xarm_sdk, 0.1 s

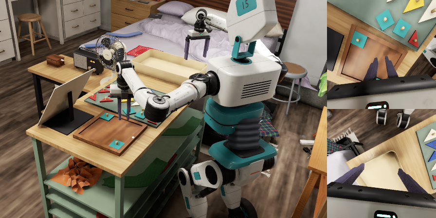R 544 -70 962, 0 0 -100, 0 100 0, 128. L 210 535 851, -1 0 -100, -32 -95 0, 27. Base. Camera -965 1003 1687, 74 -43 -52, -46 -89 8
right.set_servo_cartesian([544.1, -69.7, 961.9, -180.0, 0.1, 180.0])
right.set_gripper_position(850)
left.set_servo_cartesian([209.9, 534.5, 851.2, 179.8, 0.5, -18.8])
left.set_gripper_position(181)
base.move(0.0, 0.0, 0.0)

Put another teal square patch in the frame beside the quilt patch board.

right.set_servo_cartesian([544.0, -69.9, 961.4, -180.0, 0.0, 180.0])
left.set_servo_cartesian([267.2, 497.0, 846.0, 180.0, 0.1, -16.1])
base.move(-0.2, 0.0, 0.0)
